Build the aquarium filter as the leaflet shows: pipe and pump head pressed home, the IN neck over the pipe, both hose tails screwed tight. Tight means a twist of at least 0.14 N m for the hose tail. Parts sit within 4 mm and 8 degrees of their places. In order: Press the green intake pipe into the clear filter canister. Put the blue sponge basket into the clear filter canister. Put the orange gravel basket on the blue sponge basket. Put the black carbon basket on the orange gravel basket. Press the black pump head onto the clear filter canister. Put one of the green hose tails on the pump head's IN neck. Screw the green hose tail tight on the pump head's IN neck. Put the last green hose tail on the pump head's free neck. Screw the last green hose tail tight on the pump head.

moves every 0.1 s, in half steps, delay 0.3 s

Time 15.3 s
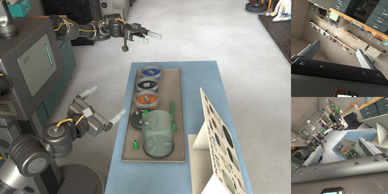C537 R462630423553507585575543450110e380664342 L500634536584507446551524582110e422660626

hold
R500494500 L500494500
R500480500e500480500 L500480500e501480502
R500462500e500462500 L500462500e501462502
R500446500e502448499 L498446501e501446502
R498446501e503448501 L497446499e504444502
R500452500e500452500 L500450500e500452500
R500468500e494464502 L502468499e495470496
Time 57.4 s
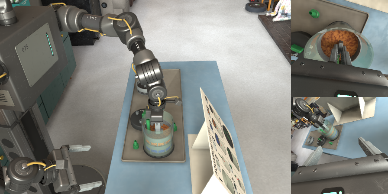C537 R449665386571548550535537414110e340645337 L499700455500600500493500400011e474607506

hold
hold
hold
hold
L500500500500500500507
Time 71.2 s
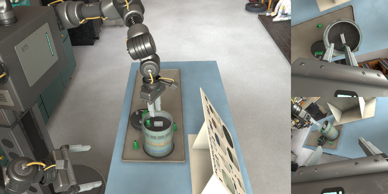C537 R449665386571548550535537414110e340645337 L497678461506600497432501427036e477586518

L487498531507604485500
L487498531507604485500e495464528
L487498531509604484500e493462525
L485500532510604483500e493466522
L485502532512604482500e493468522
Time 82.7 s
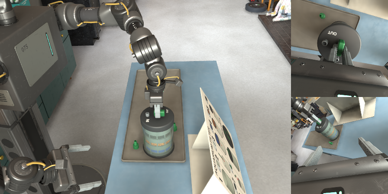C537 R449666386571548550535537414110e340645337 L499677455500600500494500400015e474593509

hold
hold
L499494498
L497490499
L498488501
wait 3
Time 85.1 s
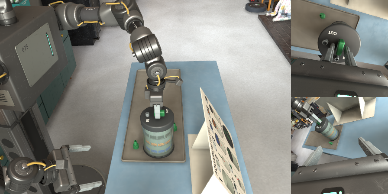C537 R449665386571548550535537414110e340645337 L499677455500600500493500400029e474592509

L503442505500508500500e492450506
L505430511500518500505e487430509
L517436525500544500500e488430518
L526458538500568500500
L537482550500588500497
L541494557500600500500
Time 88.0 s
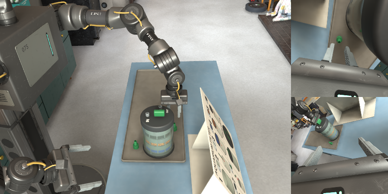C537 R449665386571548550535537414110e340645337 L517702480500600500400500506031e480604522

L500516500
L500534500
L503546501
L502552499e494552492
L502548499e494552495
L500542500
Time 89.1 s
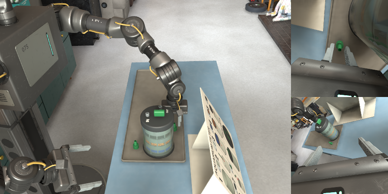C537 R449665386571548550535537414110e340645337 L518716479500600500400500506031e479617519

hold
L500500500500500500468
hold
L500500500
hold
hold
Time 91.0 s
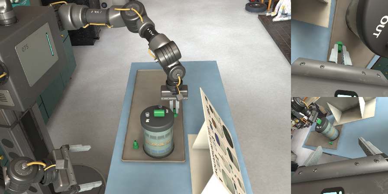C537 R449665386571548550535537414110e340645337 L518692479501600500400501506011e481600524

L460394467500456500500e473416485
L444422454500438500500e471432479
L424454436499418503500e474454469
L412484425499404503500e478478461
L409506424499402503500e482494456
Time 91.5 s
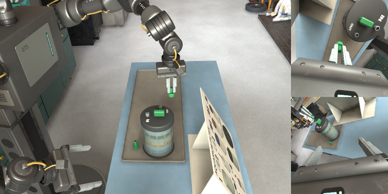C537 R449665386571548550535537414110e340645337 L512661474501600500402501482011e475576523

L419520432500410500500e488508457
L443536452500434500500e497524468
L465548473500460500500e506536481
L486544490498482501500e508530494
L496528498e506520498
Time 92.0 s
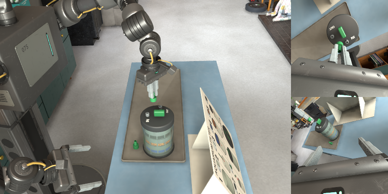C537 R449665386571548550535537414110e340645337 L494658459500600500434500425011e471573515

L500514500
hold
hold
hold
hold
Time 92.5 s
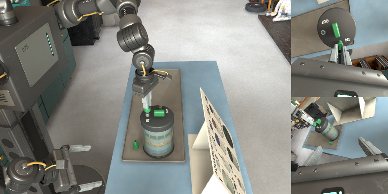C537 R449666386571549550535537414110e341645337 L490667456500600500448500414011e473579513

L501500502
L501502502
L500506500502500499500
L500512500
L499516498
L500520500
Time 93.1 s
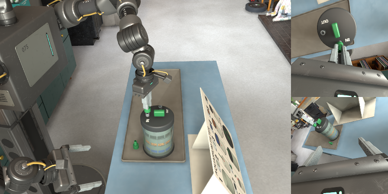C537 R449665386571548550535537414110e340645337 L490667456500600500448500414011e473579512

L500518500
L501514502500504500500
L500506500500526500500
L501502502500552500500
L503500501500584500500
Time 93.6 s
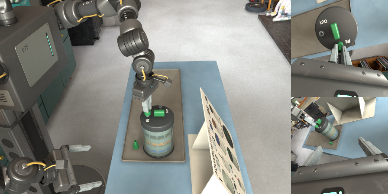C537 R449665386571548550535537414110e340645337 L490671455500600501448500415011e473582511

L503500501500606500500e487472492
L503500501500616500500
L503500501502620499500
L503500501502618499500e484472487
L503500501502620499500
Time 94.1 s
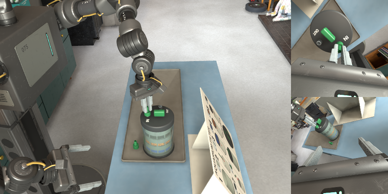C537 R449665386572548550535537414110e340645337 L489671455500600500410500456011e472579511

L503500501500620500500e491484494
L504500502500618500500e499498498
L504500502500620500500e500500500
L504500502502620499500e499500498
L503500501502620499500e499500498
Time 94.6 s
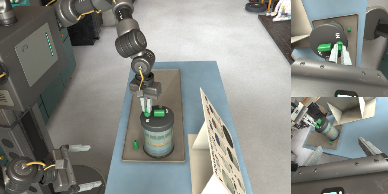C537 R449665386572548550535537414110e340645337 L489671455500600500418500558011e469574509

L504500499502618499500e500502500
L504500499500618500500
L504500499500620500500e497498499
L504502499499620498500e501500502
L504502499499620498500e501500502
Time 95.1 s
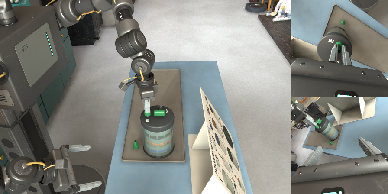C537 R449665386572548550535537414110e340645337 L489671456500600500500500600011e469574509

L504500499499620498500e500498500
L504500499500620500500e500502500
L503500498500620500500e500500500
L503500498500620500500e500500500
L503500498499620498500e501502497
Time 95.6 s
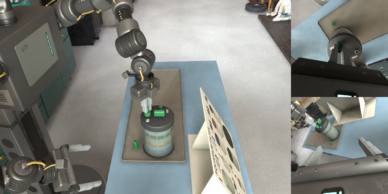C537 R449665386572548550535537414110e340645337 L489672456500600500583500556011e469573509

L503500498499620498500
L503500498500620500500e500500500
L503500498500620500500e503504501
L503500498500618500500
L502500499500616500500
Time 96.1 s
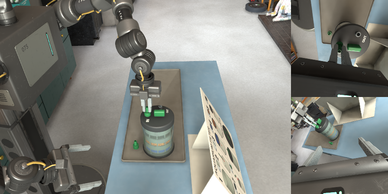C537 R449665386571548550535537414110e340645337 L489672456500600500593500463011e468573508

L502500499500602500500
L502500499500582500500
L502500499500550500500
hold
hold
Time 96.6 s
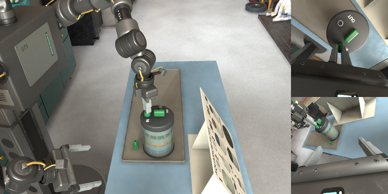C537 R449665386572548550535537414110e340645337 L489672456500600500532500405011e467570507

hold
L502500499500500500514
L502500499500500500508
hold
hold
L498498501500484500500
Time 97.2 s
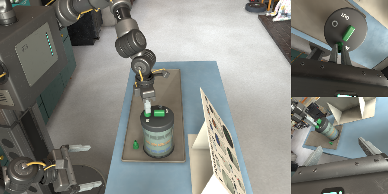C537 R449665386572548550535537414110e340645337 L490672456500600500522500403019e466570507

L498496501500460500500
L500496500500430500500
L501498502500404500500
L500500500500386500500
L500502500500380500500
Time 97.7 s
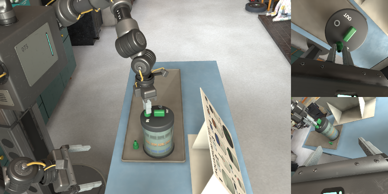C537 R449665386572548550535537414110e340645337 L490671455500600500544500410019e467571508

L500500500499380498500
L498500501500380500500
L498500501500380500500
L501500502500380500500
L501500502502380499500
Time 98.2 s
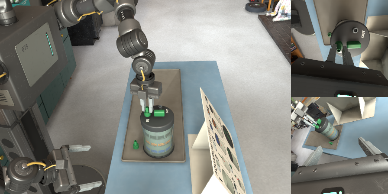C537 R449665386571548550535537414110e340645337 L490671455500600500599500484019e471578511

L500500500502380499500e504518499
L499500498500382500500e501506497
L499500498499382498500e500500500
L498500501500380500500e498494501
L498500501500378500500
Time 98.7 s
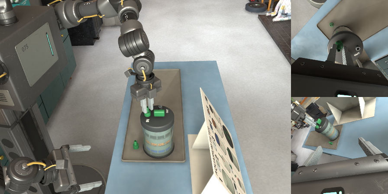C537 R449666386571548550535537414110e340645337 L490671456500600501575499566019e474583512

L500500500500380500500e500502500
L500500500500380500500e501504502
L501500502500380500500e499496498
L498500501500380500500e500498500
L500500500500378500500e500500500
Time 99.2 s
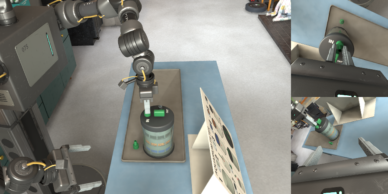C537 R449665386571548550535537414110e340645337 L490671455500600500477500597019e474583512

L500500500500380500500e499500498
L500500500500380500500e500502500
L500498500500380500500e499496498
L500500500500388500500
L500500500500404500500e500500500
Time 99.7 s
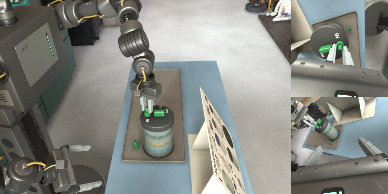C537 R449666386571548550535537414110e340645337 L490671456500600500410500544019e474583512

L498500501500448500481
L499500503502506499500e492482496
L500500500500564500500e489476495
L500500500500600500500
L503498501500618500500
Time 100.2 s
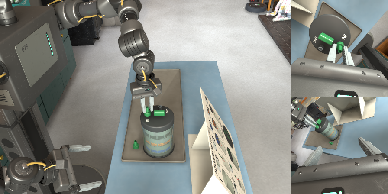C537 R449666386571548550535537414110e340645337 L490671455500600500403500475019e474583512

L503498501500626500500
L504498502500626500500e483466490
L503498501500626500500
L503500501500626500500e489482491
L503500501500626500500e497494499
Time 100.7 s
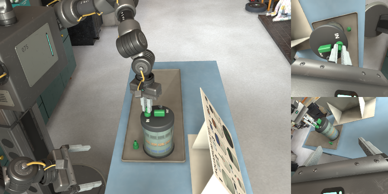C537 R449665386571548550535537414110e340645337 L489672455500600500423500564011e470576510

L504498502500626500500e501500502
L503498501500626500500e500500500
L503500501500626500500e500502500
L503500501500626500500e500502500
L503500501500626500500e499498498
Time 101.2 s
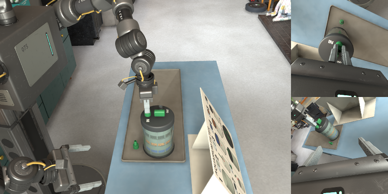C537 R449665386571548550535537414110e340645337 L489672456500600500516500599011e469574509

L504498499500626500500e499498498
L503498498500626500500e499500498
L502500499500626500500e500502500
L502500499500626500500e500500500
L502500499500626500500e500500500
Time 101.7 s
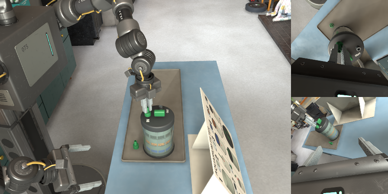C537 R449665386571548550535537414110e340645337 L489672456500600500593500538011e469574509

L502498499500626500500e499498498
L502498499500624500500e499498498
L502498499500626500500e499498498
L502498499500628500500
L502498499500616500500
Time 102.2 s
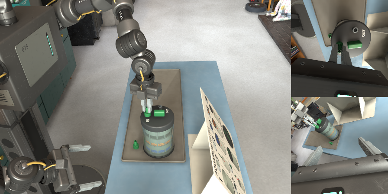C537 R449665386571548550535537414110e340645337 L489672456500600500581500441011e469573509

L502498499500600500500
L502498499500568500514
L502498499500536500507
hold
hold
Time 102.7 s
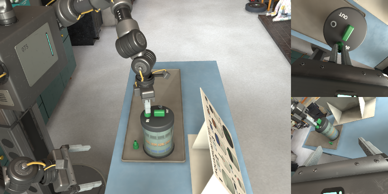C537 R449665386571548550535537414110e340645337 L489672456500600500507500400011e467570507

hold
hold
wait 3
L498500501500472500500
L497500502500442500500
L497500502499408498500
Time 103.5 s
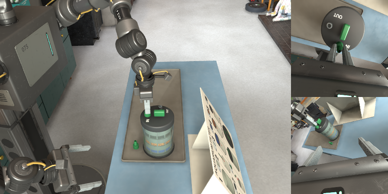C537 R449665386571548550535537414110e340645337 L490672455500600500502500400018e466570507

L499500503501388497500
L499500503500378500500
L501498502500374500500
L500500500500374500500
L500500500500376500500
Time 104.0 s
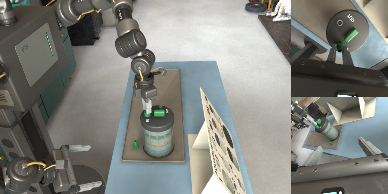C537 R449665386571548550535537414110e340645337 L489672456500600500550500414018e469573509

L500500500500374500500
L500500500500374500500
L500500500500374500500e508520504
L498502501500374500500
L498500501501374497500e500500500
